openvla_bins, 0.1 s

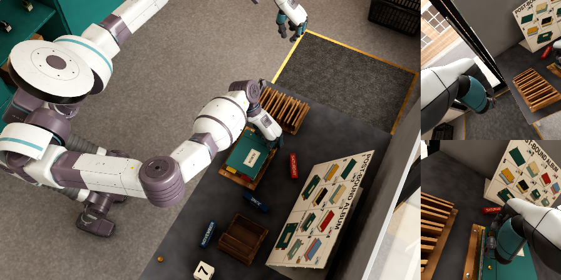R 211 8 1667, 0 50 87, 69 62 -36, 9, tips 25 37 133, 26 78 136, 9 56 79. L 287 -382 1636, 1 49 87, -87 -43 25, 2, tips 21 -41 153, 24 -74 155, 9 -54 92. Base. Camera 2372, -1 -49 -87

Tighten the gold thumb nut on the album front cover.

129 128 128 127 107 92 19 128 128 128 128 128 128 128 128 130 128 128 128 128 128 128 5 128 128 128 128 128 128 128 128 128 128 128 128
